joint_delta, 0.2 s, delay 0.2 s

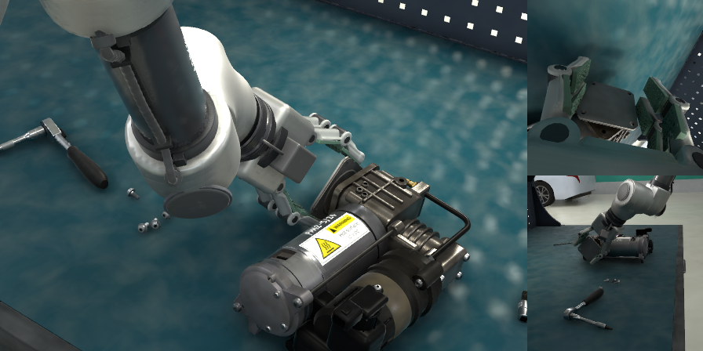R joints -61 45 107 -116 25 51, 677 537 57, 61 33 -72, 61 38 70, 71. Camera 475 -115 576, 17 78 -61, 98 -19 3

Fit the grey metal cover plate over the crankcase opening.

R509500503481497511495
